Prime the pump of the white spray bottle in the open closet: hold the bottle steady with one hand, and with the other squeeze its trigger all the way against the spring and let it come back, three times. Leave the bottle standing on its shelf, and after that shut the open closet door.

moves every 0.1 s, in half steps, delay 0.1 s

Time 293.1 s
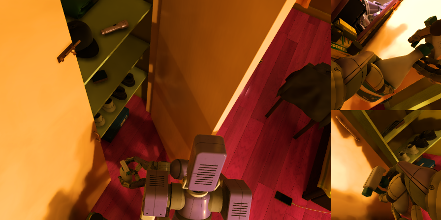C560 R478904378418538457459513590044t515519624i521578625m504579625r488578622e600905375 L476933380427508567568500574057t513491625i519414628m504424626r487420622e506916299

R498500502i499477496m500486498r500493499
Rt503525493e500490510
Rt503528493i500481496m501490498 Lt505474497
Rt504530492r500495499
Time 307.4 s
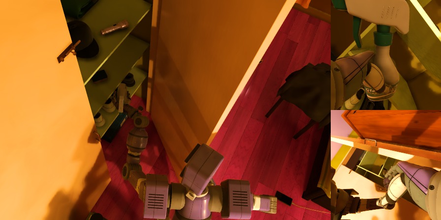C560 R583909365418448478489475596073t515502624i521591625m504591625r488591621e672894331 L464868485490508599600501510051t515489625i520421627m502424627r487422622e486902375

L416482532499510498500
L415490508
L418494492
L422498487
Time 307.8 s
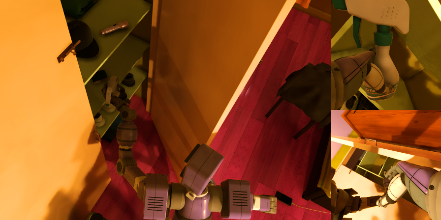C560 R583909365418448478489475596073t515502624i521591625m504591625r488591621e672894331 L449864493497508600600500503051t515489625i520421627m502424627r487422622e478894379

L422500484
L424500483t499473495m503524491
L428502482
L449510486
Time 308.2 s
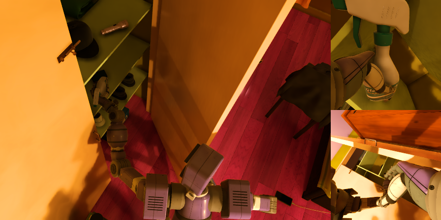C560 R583909365418448478489475596073t515502624i521591625m504591625r488591621e672894331 L433864490497508600600500503051t515489625i520421627m503424627r487422622e470891375

L470520490500500500500
L486522495
L496518498m500522492r500503500
L500522500
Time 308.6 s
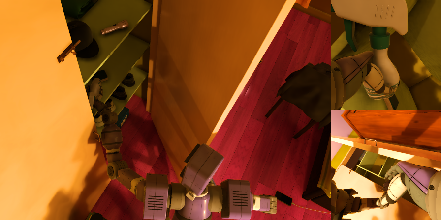C560 R583909365418448477489475596073t515502624i521591625m504591625r488591621e672894331 L425867488497507600600501503052t515490624i520421627m505425626r487422621e468890373

L500526503
L500526503
R498500501
Lt493472495r500503499
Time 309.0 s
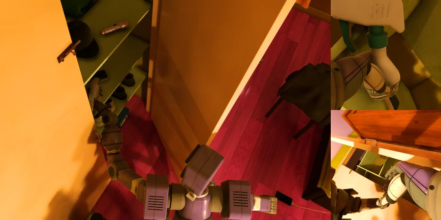C560 R584909364418448477489475596073t515502624i521591625m504591625r488591621e672894331 L425869487497506600600501503051t519490625i520421627m504425626r488423622e468891372

hold
hold
hold
R498500504 Lt491472495r500502500
R498502504
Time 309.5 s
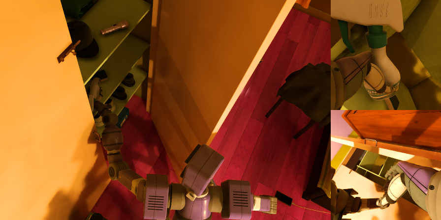C560 R583909364418448477489475596073t515502624i521591625m504591625r488591621e672894331 L425869487497505600600501503051t519490625i520421627m504426626r488424621e469892372

hold
L499520506493502498500t490471495
hold
Lt489472495m501522493
L498508504490498497500
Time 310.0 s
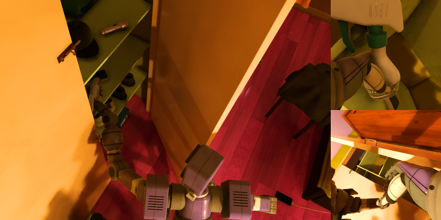C560 R583909365418448477489475596073t515502624i521591625m504591625r488591621e672894331 L425869488497505600600501503051t519490625i520421627m504426626r487423622e469891372

L499490506489492496500
R498500501 L503480508486486495500
L508482507485482497500
L508484504482480496500
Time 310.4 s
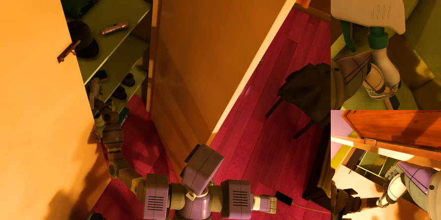C560 R583909365418448478489475596073t515502624i521591625m504591625r488591621e672894331 L425867489492510599600499508052t514490624i520421627m505425626r487422622e469890375

L505488504482478496500t498471495m500522492
L506490501482478493500t500472495e531484540
L504490499484478492500t502472496r501504499e542486541
L506490498484478492500e547484544
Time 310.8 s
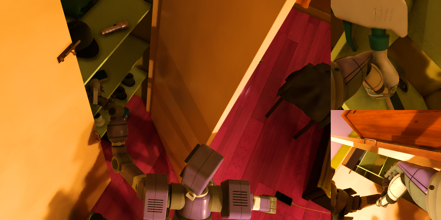C560 R583909365418448477489475596073t515502624i521591625m504591625r488591621e672894331 L426866489478522595597497523052t510490624i520421627m505425627r487421622e474886382

L503492498484478492500t503471496e542476541
L505492496484480492500e533472536
L502492493485480491500
L502492493485478491500t504471496r500504500
